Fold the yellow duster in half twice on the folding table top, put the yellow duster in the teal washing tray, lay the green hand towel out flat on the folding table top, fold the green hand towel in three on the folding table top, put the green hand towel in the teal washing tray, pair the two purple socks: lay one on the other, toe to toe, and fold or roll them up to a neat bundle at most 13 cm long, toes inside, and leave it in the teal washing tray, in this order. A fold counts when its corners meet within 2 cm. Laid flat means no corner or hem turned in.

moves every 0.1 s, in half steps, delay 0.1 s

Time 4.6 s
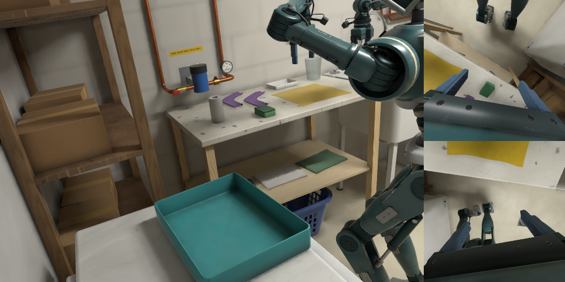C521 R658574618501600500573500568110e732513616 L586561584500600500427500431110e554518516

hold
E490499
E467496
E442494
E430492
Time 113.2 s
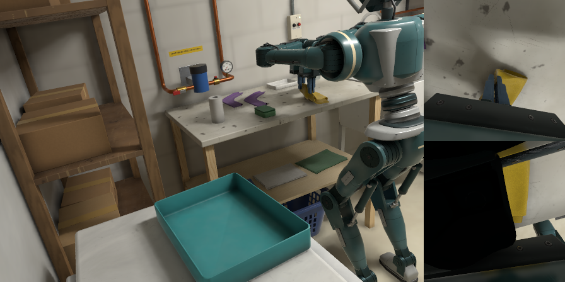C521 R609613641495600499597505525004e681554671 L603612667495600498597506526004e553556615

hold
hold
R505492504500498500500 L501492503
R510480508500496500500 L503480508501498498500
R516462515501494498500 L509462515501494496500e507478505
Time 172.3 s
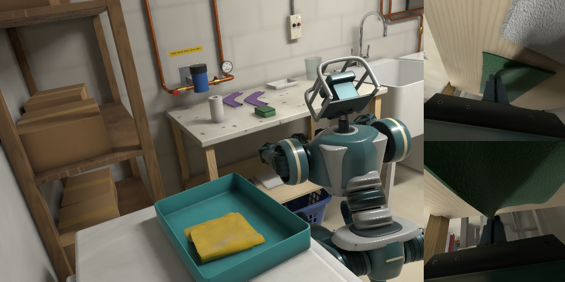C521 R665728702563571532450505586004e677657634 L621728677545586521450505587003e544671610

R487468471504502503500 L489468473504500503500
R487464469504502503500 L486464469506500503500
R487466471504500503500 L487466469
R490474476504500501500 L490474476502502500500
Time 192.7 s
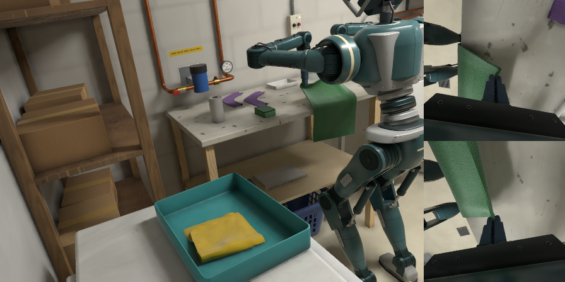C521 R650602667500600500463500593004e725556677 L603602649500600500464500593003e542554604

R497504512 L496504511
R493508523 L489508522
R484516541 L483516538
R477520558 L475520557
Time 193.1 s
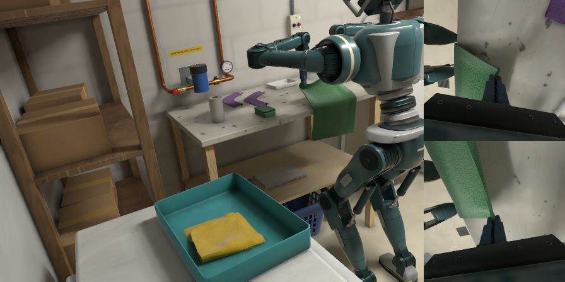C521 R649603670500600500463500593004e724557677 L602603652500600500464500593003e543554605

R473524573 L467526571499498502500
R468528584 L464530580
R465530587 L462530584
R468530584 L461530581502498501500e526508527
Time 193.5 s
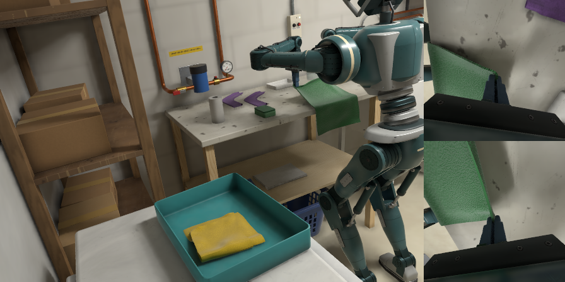C521 R641609689500600499463500593004e715560678 L594609670500600499463501593003e548558611

R471528579500500500500e454502501 L466528575
R474526571 L468524569499498502500
R478520565501500498500 L471524562
R482522555499500497500 L474522554499498502500
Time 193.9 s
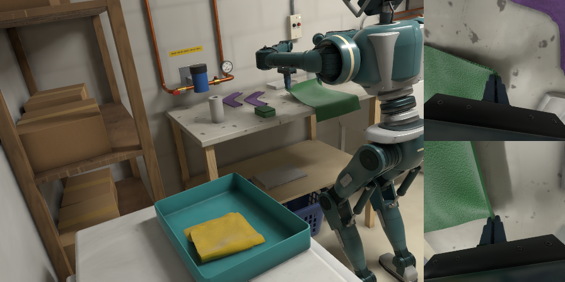C521 R635614702500600498463501593004e708561678 L588614683501600498463502593003e553559616

R485518548498500499500 L478518545497498501500
R489516539 L481516536
R493512527501500498500 L486512525
R497508518501500498500 L490508515500500500500
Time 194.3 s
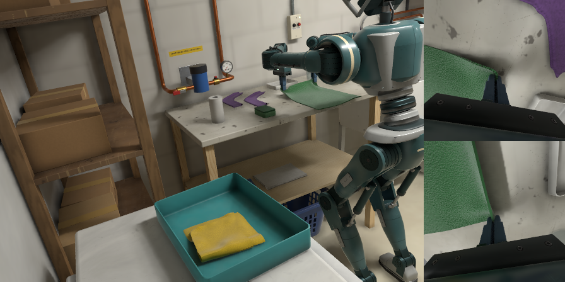C521 R631618712501600496462504593004e696563676 L584617693501600497462503593003e561561623

R500504511
L497504503
hold
hold
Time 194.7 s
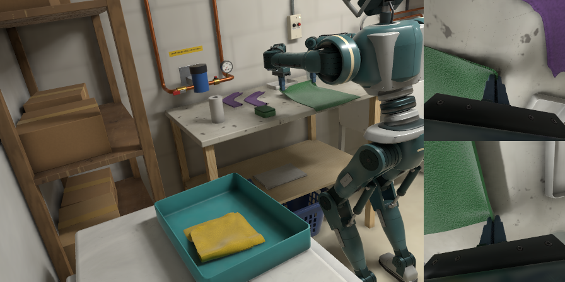C521 R631618712501600497462503593004e695563676 L584618694502600497463504593003e562562623

hold
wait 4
R503502510 L494504504
R500506515 L492506510
R497510523 L490508520
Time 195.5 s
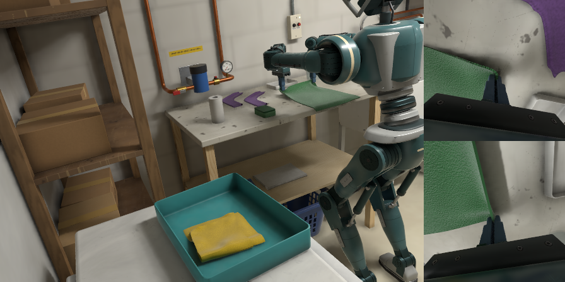C521 R631618713501600497462503593004e695563676 L584618694502600497463504593003e562562623

R495510528 L488512525
R496512533 L484514528499498504500
R496512531 L483512527
R498510525 L486510520
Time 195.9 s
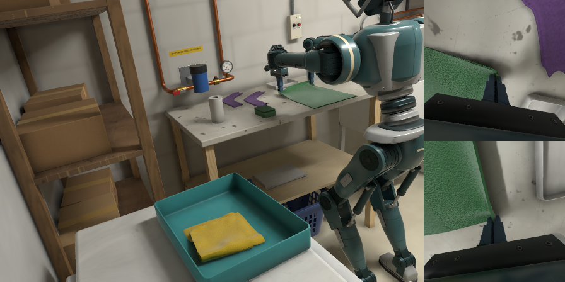C521 R628620719501600496462504593004e686564674 L582620700502600496462504593003e571563628

R500506517501500498537 L488506513501500503537
R503504510
L497502503
hold
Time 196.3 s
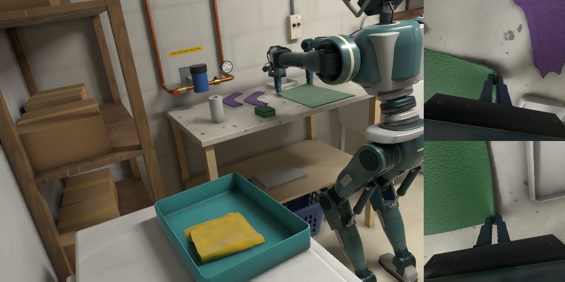C521 R628621722501600496462504593016e682564672 L580621702501600496462504593014e573563629

hold
hold
hold
R499496502502500501500 L499496502
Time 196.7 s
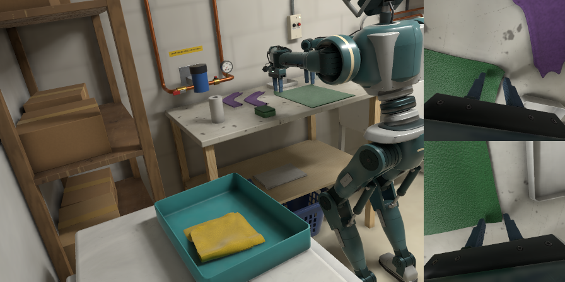C521 R628621722502600497462504593041e682564672 L580621702500600496462503593040e574563629

R499490504 L499490504502500501500
R498480506504500501500 L500480506504500501500
R495474507506500502500 L498474506506500502500
R497470507507500503500 L498472506506500502500
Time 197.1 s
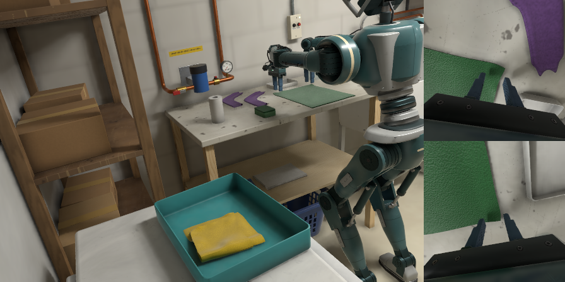C521 R628619723501600498462502593041e683563672 L580619703500600498462502593040e574562629

R497472507506500502500 L497474507506500502500
R498480506504500501500 L497480507506500502500
R497488503 L499486504
R499494502502500501500
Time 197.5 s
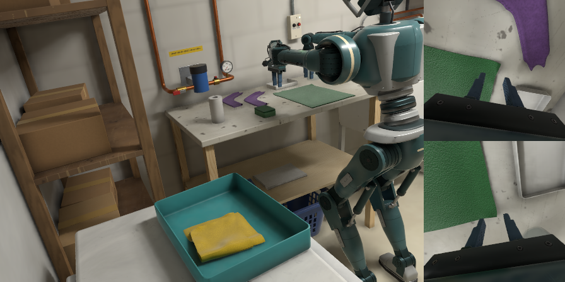C521 R627613724499600503462497593041e684560673 L579613705498600502462497593040e572559628

hold
hold
R500500500
hold
hold
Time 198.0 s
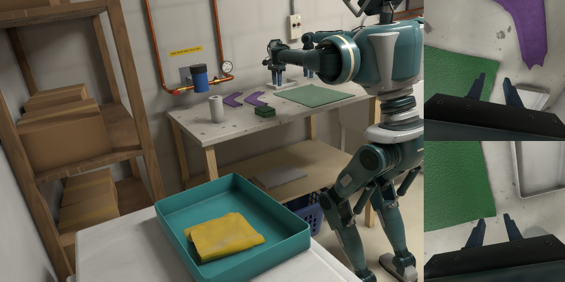C521 R627612724499600504462496593041e685560673 L579612705498600502462497593040e572559628

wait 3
R496506499497502503500 L500506500502500494500
R491512496493502508500 L500512500503500488500
R483522493488500514500 L500520500501500481500
R481528493484500519500 L502526501502500475500
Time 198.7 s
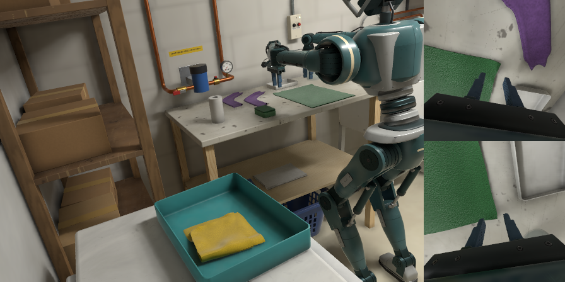C521 R626614724495600500463498593041e684561673 L579614705504600504462498593040e570560628

R484534491484502517500 L502532501503500477500
R487534495490502513500 L502534501503500482500
R491532496494500509500 L503532499
R496528499 L500528500500500496500e504506501
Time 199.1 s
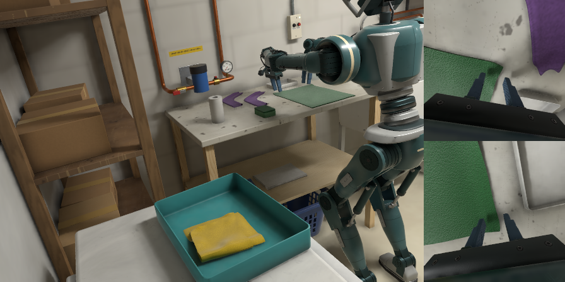C521 R622621722483598490464503593041e683566672 L580621705520598505462503593040e569566627

R500522500 L500522500e507506503
R502514501 L500514500e502506501
R502514501 L500516500
hold
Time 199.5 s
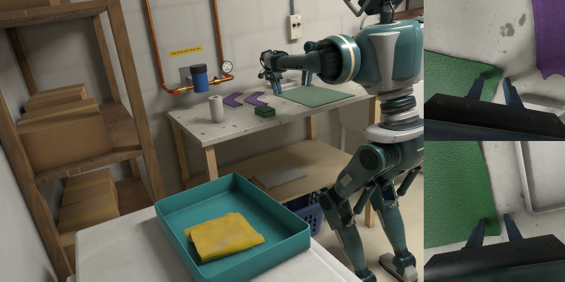C521 R622624722482598490463503593040e682568672 L580624705521598505462503593040e569567627

hold
R503512499500500500492 L501512496499502502492
R504510495500500500484 L503510493499502502484
R504510495 L503510493502500501500
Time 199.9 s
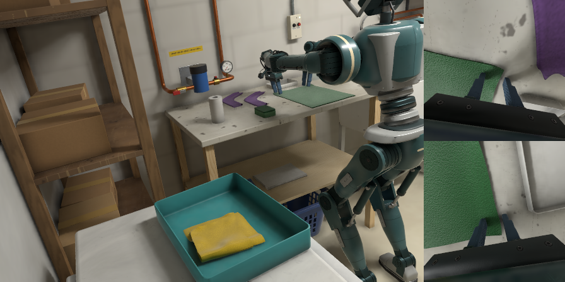C521 R622624721481598489463503593026e684568672 L580624704521598504463504593031e568567626

R504510495503500499490e524500510 L502510494504498501490
R504510495506500500500 L502512494506500502490
R505512493509500504491 L503512493507500503490
R506512491509500504500 L502512490509500504494
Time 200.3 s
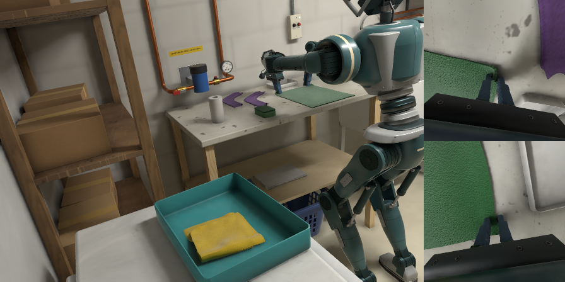C521 R623624720480598494463498593012e691568675 L581624702519598509463499593012e562567623

R506512490506500500494 L504512491509500504494
R506514490503500499494 L504512491
R504514491500500500500 L504512491
R503512493 L501512492
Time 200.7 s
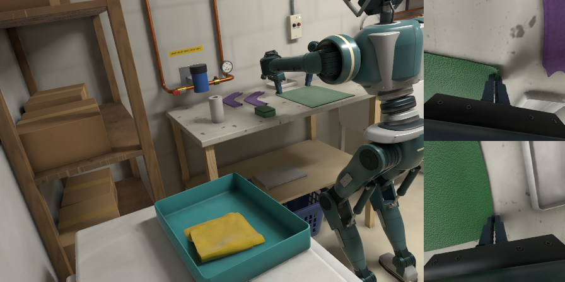C521 R624624718479598498463494593006e696569676 L582624701518597514462494592005e558567620

R503510493 L500510494
R506502490498500499490 L503502488497500501490
R509492484 L505490483
R511476478 L507474477
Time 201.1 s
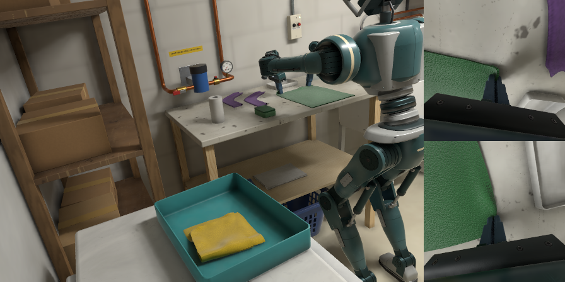C521 R625623716478598497463495593003e700569677 L583623698518598513463494593003e556567618

R512462475 L509462473
R510464476 L510466476
R507474483 L507476481
R505488493 L502488490
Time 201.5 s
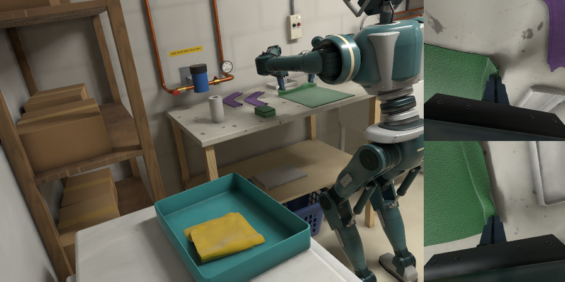C521 R626616711478598497464494593003e705567677 L584616694517598513463494593003e552565615

R503496499
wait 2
L500500500
R501500498
R503494493503500499500 L502492494502500501500
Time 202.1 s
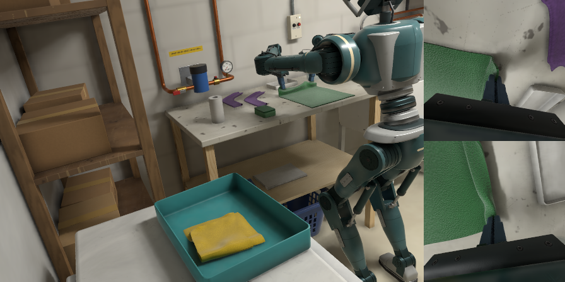C521 R627615710478598497464495593003e706566677 L585615693518598513463495593003e551564614

R506486485506500500500 L506484485506500502500
R512476470509498504500e542484502 L511476468509500504500
R520474456511498504500 L517474453510502506500e463482459
R526480439514500503500 L523480436512502507500
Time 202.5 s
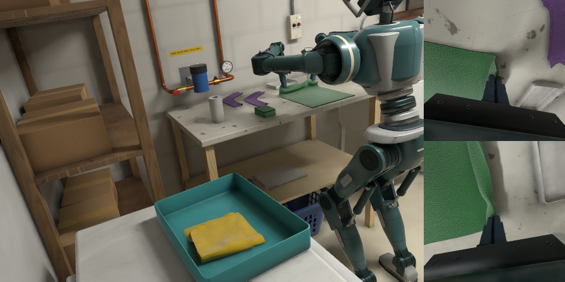C521 R629611704476597503463488592003e714563678 L587611686515597519463488592003e546562609

R530490426516500504500 L528490425513500505500
R530506424513500505500 L529506421513500505500
R529520428509500504500 L529520423511500504500
R526526439507500503500 L523526436507500503500
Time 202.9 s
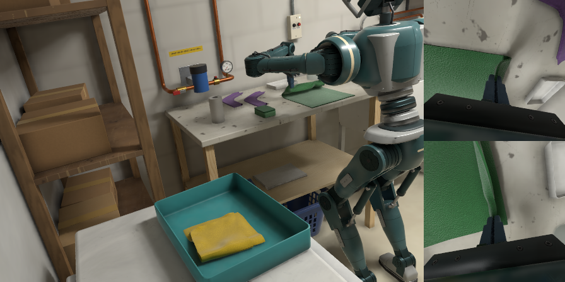C521 R636612687472595513464477590003e726564676 L593611670511595529464477590003e538562597

R519526452 L519526452504500501500
R513520468503500499500 L513520468
R509514484503500499500 L505514483
R503508493 L501508492
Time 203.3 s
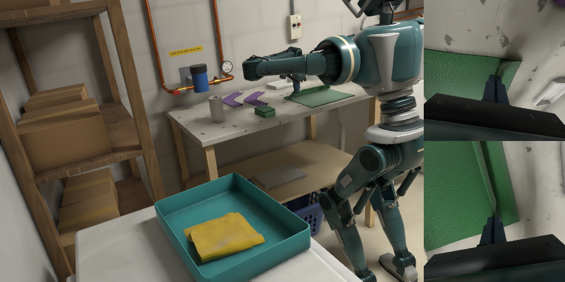C521 R639616680472595516464474590003e730566675 L596615662510595531464475590003e536564594

R501502498 L501502498502500501500
hold
hold
R501502496 L501502498499500502500
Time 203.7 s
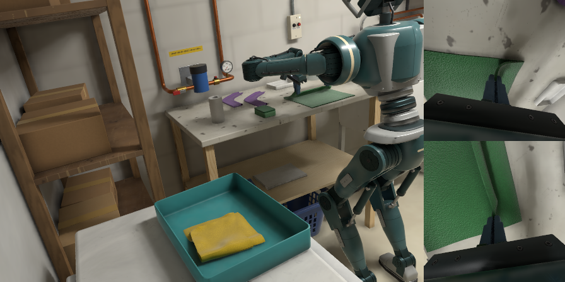C521 R639616679472595516464474590003e730567675 L597616662510594531464474590003e535564593

R504506491 L502506494
R507512488 L504512491
R506514485 L503518486
R506514485e507498499 L503516486
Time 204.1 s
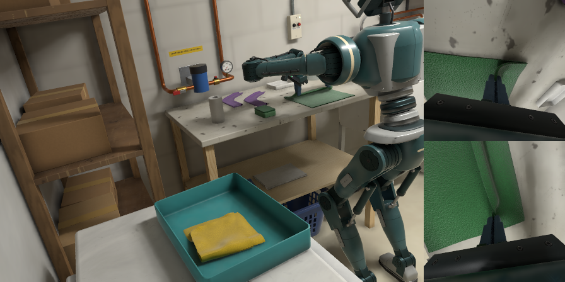C521 R640618677472595516464474590003e731567675 L597618660510595531464474590003e536565593

R508514486 L505512487
R504508489 L504508489
R503504493500500500537 L502504490502500501537
hold
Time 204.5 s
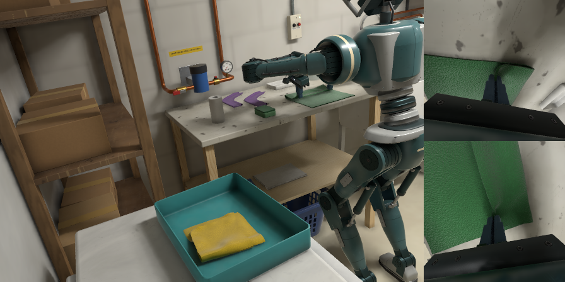C521 R641620674471595516464474590011e732568675 L598620657510594531465474590005e535566592

R501500498
hold
hold
hold
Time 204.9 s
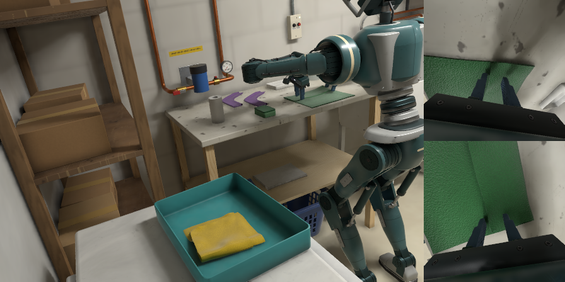C521 R641620674472595516464474590040e732568675 L598620657510594532465474590040e535566592

R501498498 L502498501498500499500
R503494493496500499500 L504494495496500499500
R505490487494500498500 L505490487494500500500
R509480478491500494500 L509480478487500499500
